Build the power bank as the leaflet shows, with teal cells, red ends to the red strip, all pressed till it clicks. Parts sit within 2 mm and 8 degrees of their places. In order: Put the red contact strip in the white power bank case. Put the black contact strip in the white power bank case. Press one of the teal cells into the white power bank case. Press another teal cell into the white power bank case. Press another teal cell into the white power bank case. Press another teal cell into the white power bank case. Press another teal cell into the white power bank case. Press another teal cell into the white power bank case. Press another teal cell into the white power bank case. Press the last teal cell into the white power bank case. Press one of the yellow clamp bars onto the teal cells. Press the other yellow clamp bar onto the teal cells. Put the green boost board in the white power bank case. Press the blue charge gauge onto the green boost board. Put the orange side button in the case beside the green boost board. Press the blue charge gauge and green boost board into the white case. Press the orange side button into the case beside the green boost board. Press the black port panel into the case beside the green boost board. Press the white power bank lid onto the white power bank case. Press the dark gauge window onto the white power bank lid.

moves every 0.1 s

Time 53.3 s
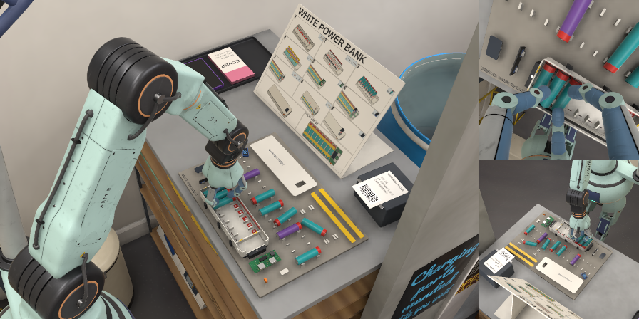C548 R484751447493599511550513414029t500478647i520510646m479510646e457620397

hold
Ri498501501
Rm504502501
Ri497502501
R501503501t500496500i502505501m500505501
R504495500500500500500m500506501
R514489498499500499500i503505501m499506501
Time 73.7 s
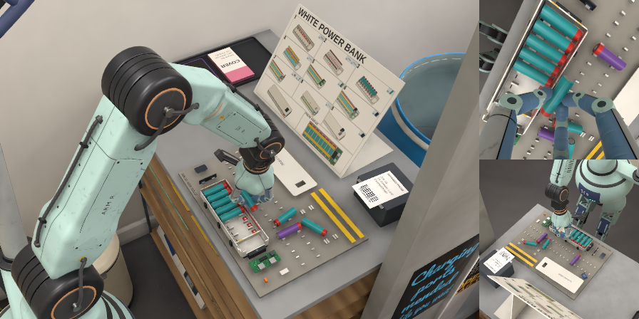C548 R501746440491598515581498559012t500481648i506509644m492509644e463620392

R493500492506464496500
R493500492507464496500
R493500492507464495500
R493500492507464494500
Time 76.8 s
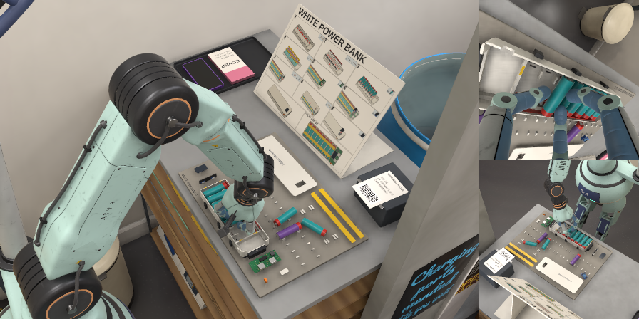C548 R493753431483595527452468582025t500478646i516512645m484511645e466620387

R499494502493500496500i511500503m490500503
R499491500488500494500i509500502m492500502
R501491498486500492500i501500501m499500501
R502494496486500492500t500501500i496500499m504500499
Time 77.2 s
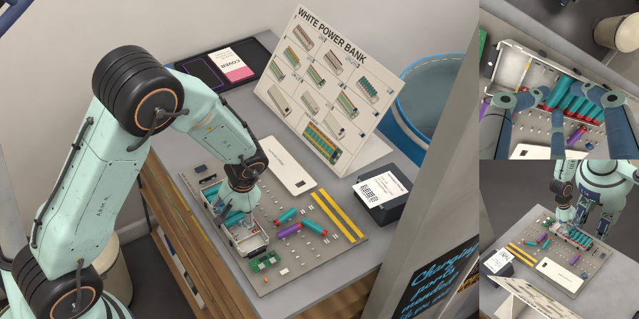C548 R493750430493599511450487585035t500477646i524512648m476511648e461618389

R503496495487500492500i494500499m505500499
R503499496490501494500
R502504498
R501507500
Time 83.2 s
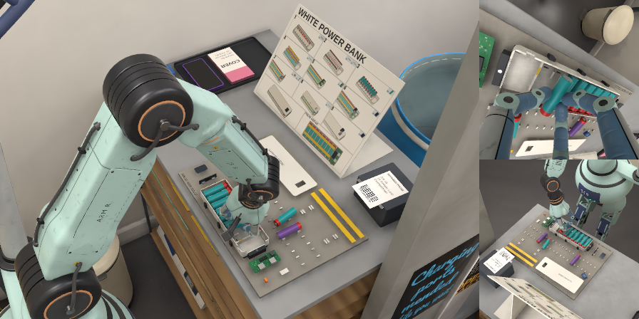C548 R496750426484595528452468582012t500480646i508508643m492508643e464618384

hold
R501505500500501500500
R501511501
R500511501
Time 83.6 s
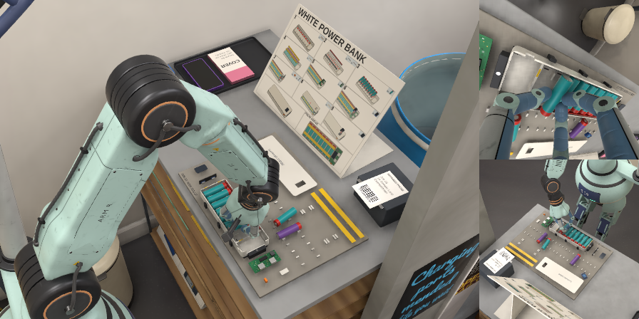C548 R496752427484595528453468582012t500480646i508508643m492508643e466619385

R500507500
hold
hold
hold
Rt500509496i497495498m502495498
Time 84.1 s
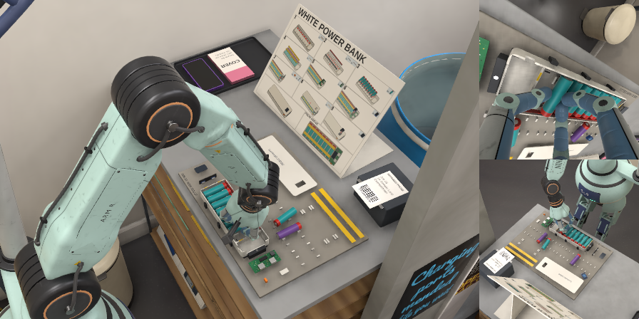C548 R496754427484595528453468582012t500480646i508508643m493509643e467620385

Rt500505498i503498501m497498501
Rt500499500i509502503m491502503
Rt500498501i511503504m489503504
Ri512502504m488503504
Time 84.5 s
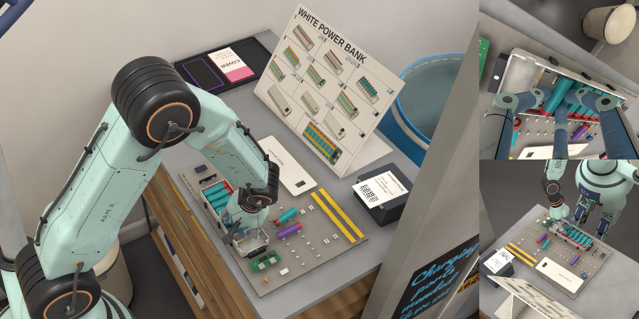C548 R496753427484595528453468582021t500478647i513510645m487511645e467620385

Rt500499500i510502503m490501503
R499499501497500499500i510502503m490501503
R499494501493500497500i510502503m491501503
R500491500489500494500m493501502
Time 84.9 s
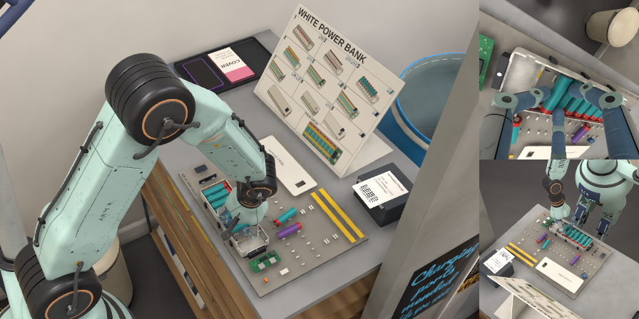C548 R496752426487597522452475584033t500478647i523511648m477511648e465619386

R501492498486500492500i500501500m499500500
R502494496486499492500i496500499m504500499
R504496495487499493500
R504500495490500495500i497499499
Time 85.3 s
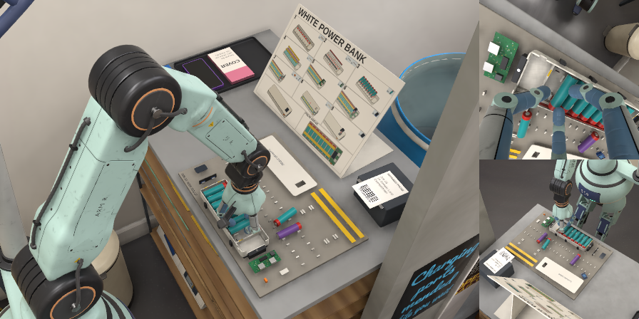C548 R497750424498600503449497586030t500478647i521512647m480512647e460617388

R502505498
R500507500498500499500
R499507499m501499500
R499508499
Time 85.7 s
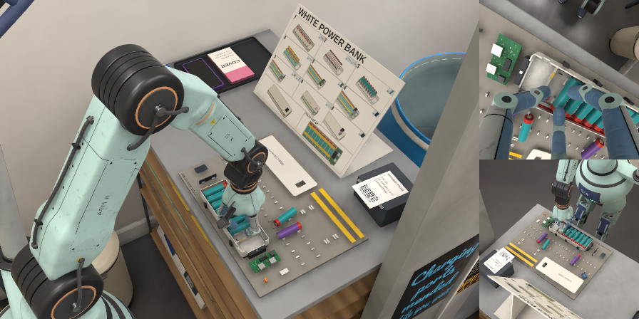C548 R498752424500600500449500586029t500478647i519511646m480511647e460618390

R500509499
R500508499m501500500
R500508499
Ri499500501
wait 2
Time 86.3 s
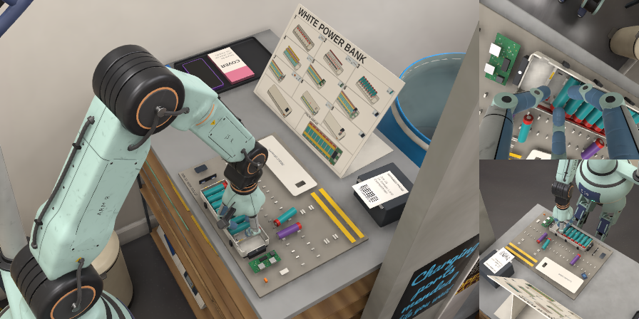C548 R498752424500600500449500586028t500478647i520511646m481511646e461618390

R504497501499499500500t500496500i504503502m497503501
R510488505498498499500i504504502m496504501
R525486513497495497500m496503501
R538491520495493496500i501501499m498501500
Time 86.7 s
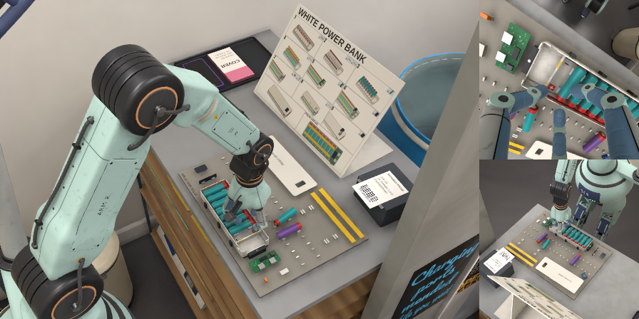C548 R503748427502600498446503584037t500474647i523514647m477514647e461619390

R545498524494492496500
R545502525494491495500i500499499m500499500
R533508518496493496500
R518513510497496498500
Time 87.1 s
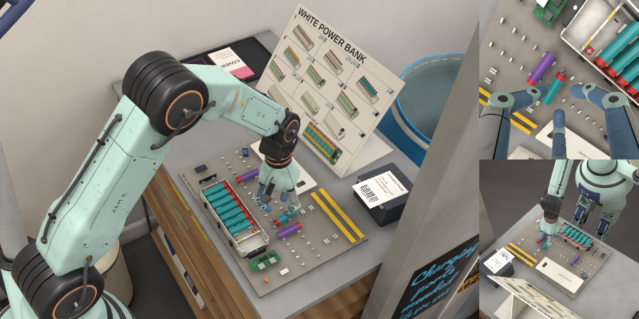C548 R521749436508599490437512576037t500474647i523513646m477513647e469628398

R508510504
R502504501500499499500
R500500500
hold
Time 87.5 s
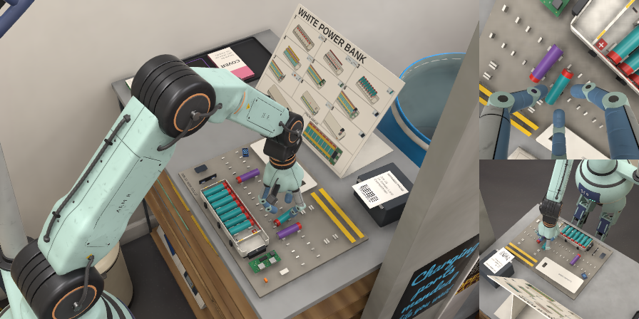C548 R523751437509599489435514575037t500474647i523513646m477513647e471630400

R500501500
R500507500
R500513500
R500514500500501500500
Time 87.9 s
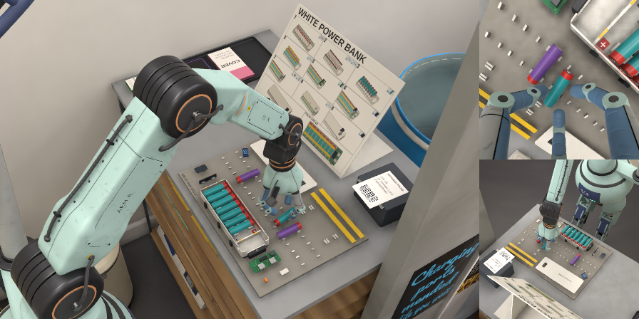C548 R523754437509599489435514575037t500474647i523513646m477513647e472632401

R500512500
R500507500
hold
R500501500
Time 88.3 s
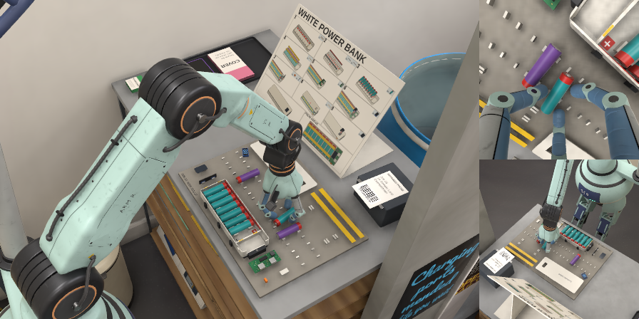C548 R523758437509599489436514576037t500474647i523513646m477513647e473633402

hold
R500500500
hold
Rt500512500i490494500m511494500
hold
Rt500508500i490494500m507496500
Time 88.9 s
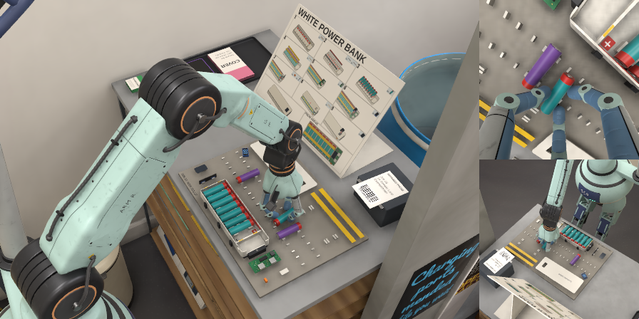C548 R523758437509599489436514576024t500480648i517510647m484510647e473633402

Rt500502497i499499498m502499497
Rt500507495i496496495m505495495
Rt500511493i492493493m509493493
Rt500511495i493493495m507494496
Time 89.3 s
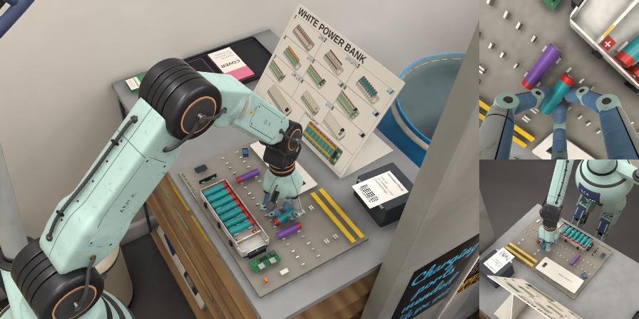C548 R523758437509599489436514576017t500480646i513509644m488508644e473633402

R500498500t500512495i492494496m508494495
R500490500i494494497m507494496
R499477500501501499500
R497472499502509499500
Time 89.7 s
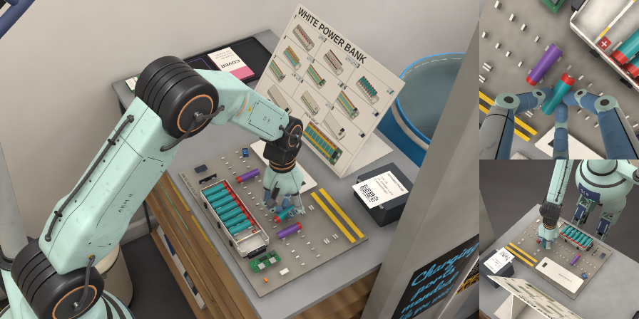C548 R523753437509599490437514576014t500481646i509509643m491509643e471631400

R494478495504522500500
R493487493505531500500
R492494493506534500500
R492499493506535500500
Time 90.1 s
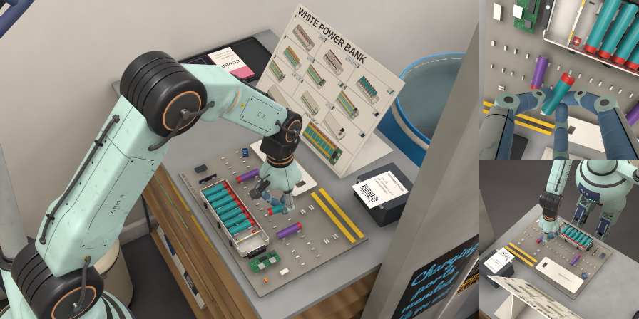C548 R520746435507600494472508596014t500481646i510509643m491509643e468625396

R491500493505536501500
R491500493505535501500
R492500493505535501500
R492500493504536502500
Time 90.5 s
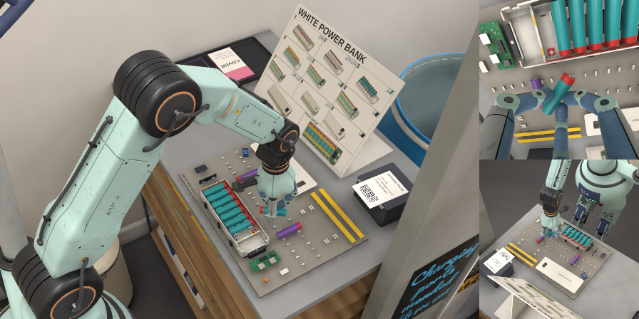C548 R516746432504600498525501597014t500481646i510509643m491509643e466623393

R491500493504536503500
R491500493504535503500
R491500492503535503500
R491500492503535504500
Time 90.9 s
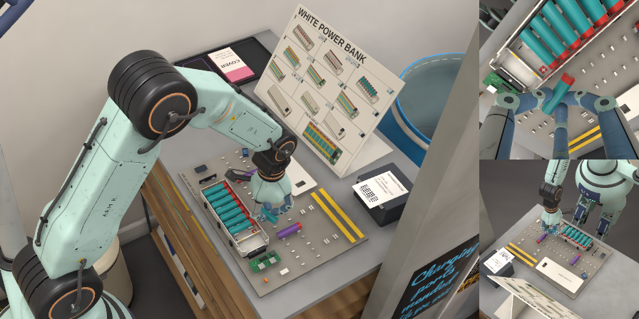C548 R512746429500600503571498570014t500481646i510509643m491509643e465621390

R492500493503535504500
R492500493503535505500
R491500493503536505500
R491500493502535505500
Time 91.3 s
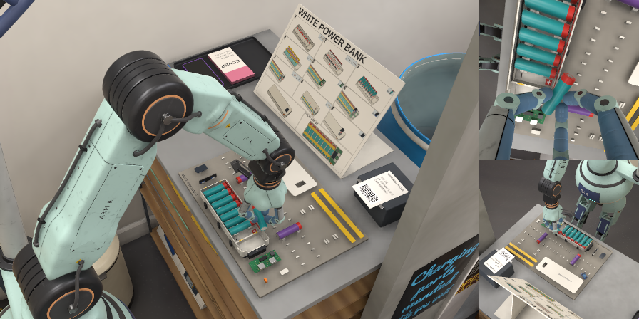C548 R508746426496600508597502523014t500481646i509509643m491509643e464619387

R491499493502535506500
R491500493501534506500
R492500493501534507500
R492500493501534507500
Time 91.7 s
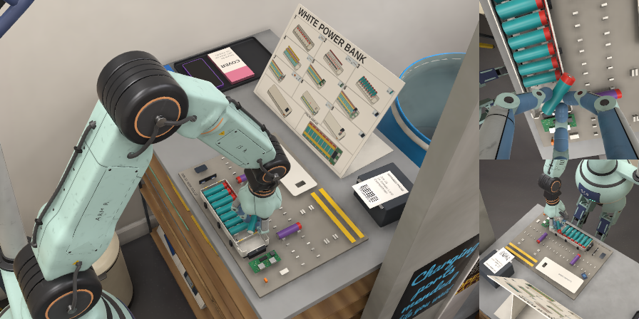C548 R504746423493599513595511471014t500481646i510509643m491509643e463617384

R491500493501534507500
R491500493500534508500
R492500493500534508500
R493505494500529507500
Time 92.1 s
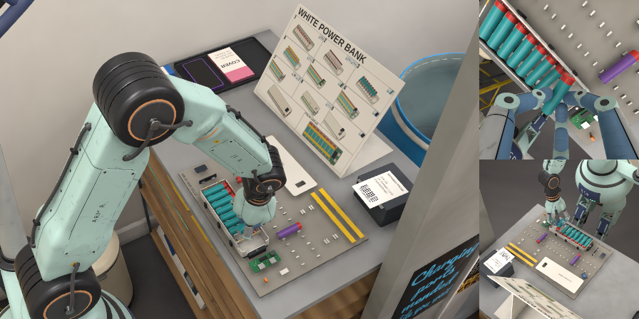C548 R501746420489598518566520428014t500481646i510509643m491509643e462616382

R495512496500520505500
R497512498499511503500
R499506499
R500501499500501500500
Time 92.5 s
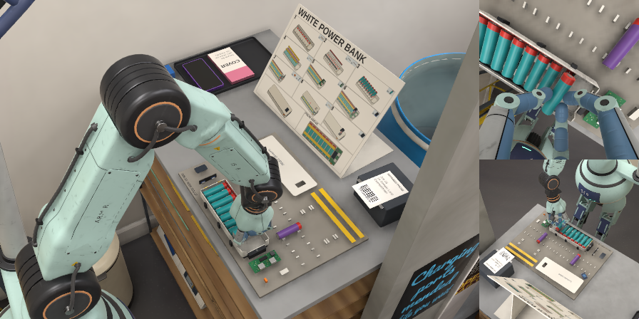C548 R499750419488597519550522416014t500481646i510509643m491509643e464617382

R500500500
R500500500
R500503500
R499508501
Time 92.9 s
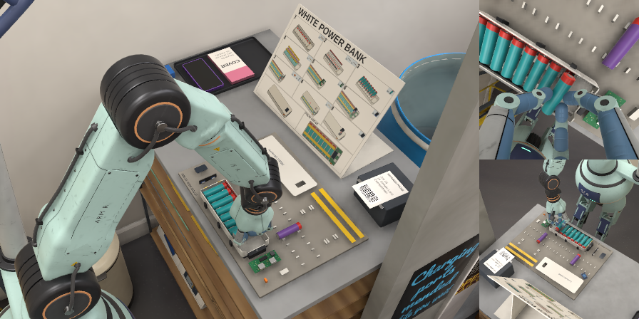C548 R499751419488597519549522416014t500481646i510509643m491509643e464617383

R499509501
R500507501501499500500
R500504500
R500502500
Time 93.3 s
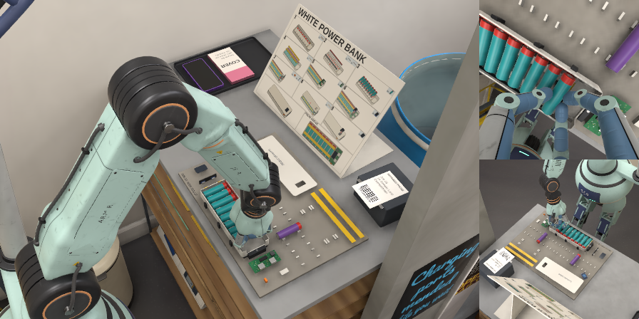C548 R499754419488597520550523417014t500481646i509509643m491509643e466619384

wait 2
Rt500509496i497495497m503494497
Rt500504498i502497500m498497500
Rt500499500i508501503m492501503
Rt500497501i510502504m490502504
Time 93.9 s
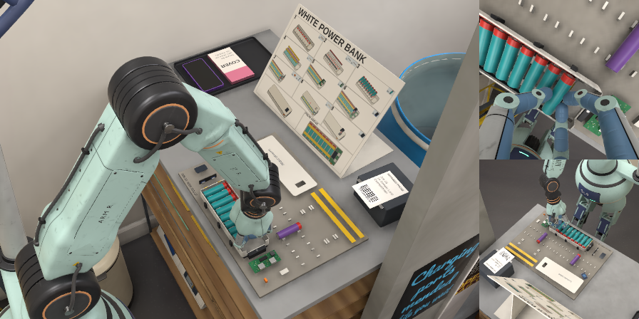C548 R499754419488597520550523417015t500481646i510509643m491509643e466619384

R499497501499501499500t500497501i511502504m488502504
R499490502497501498500t500497501i511502504m488502504
R498487507495500498500m491502502
R496490513495500498500t500499500i501500500m498500500
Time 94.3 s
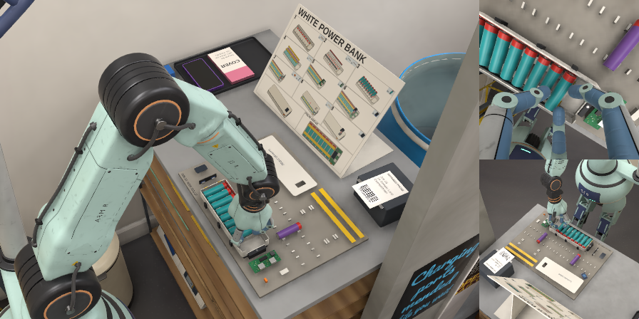C548 R499750420491598516550519415031t500478647i521512647m479512647e463617384

R496497513496500498500t500501500i499500500m501500500
R498503507t500501500i498500499m503499499
R500507502
R500508500500500500500
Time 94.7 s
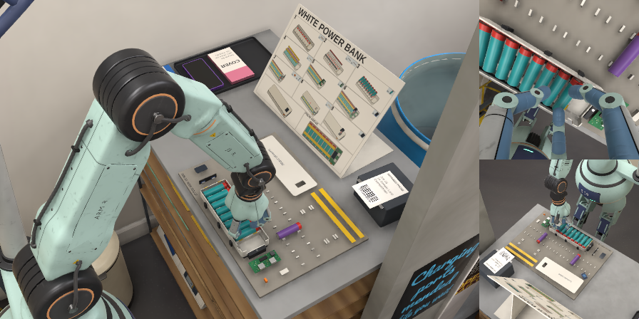C548 R498750423493599512550514415030t500478647i520511647m479511646e462617386

R500508500i499499500m502500500
R500508500i498499500m503500500
R500508500
hold
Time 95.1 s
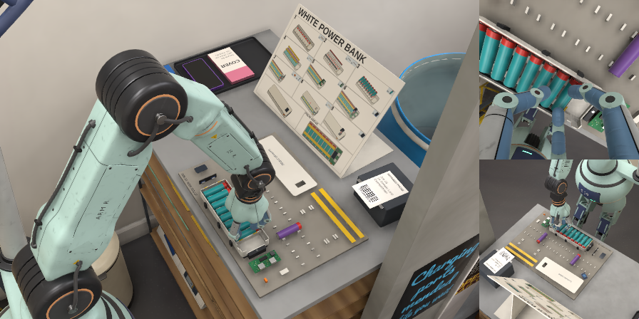C548 R498751423493599512550514415029t500478647i520510646m480510646e462618386

Rm503501501
hold
Ri497501501m504502501
R499504502
R499498502i497502501
R500493501m504502501
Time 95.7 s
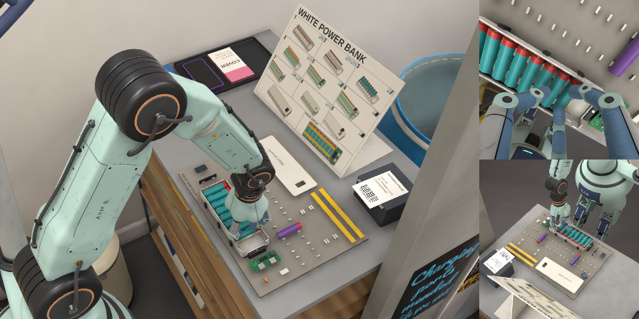C548 R497751423493599512550514415027t500478647i519511647m482512647e462617386

R500488500i499500500m501500500
R500488499i501499500m498499500
hold
hold
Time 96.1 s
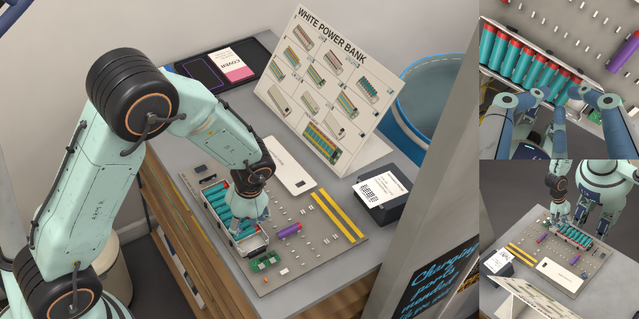C548 R497747423493599512550514415027t500478647i518511647m482511647e459616384

hold
Rt500497501i503502501m497502501
Rt500483505i515509504m485509504
Rt500464505i534519504m466519504
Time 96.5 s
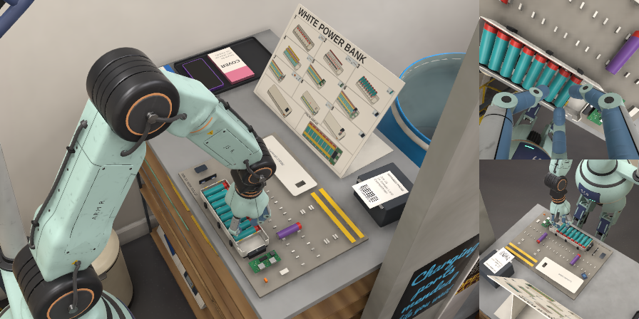C548 R498747423493599512550514415038t500473649i523514649m477514649e460616384

Rt500453500i544525499m456525499
Rt500460495i537521495m463521495
Rt500475495
Rt500488497
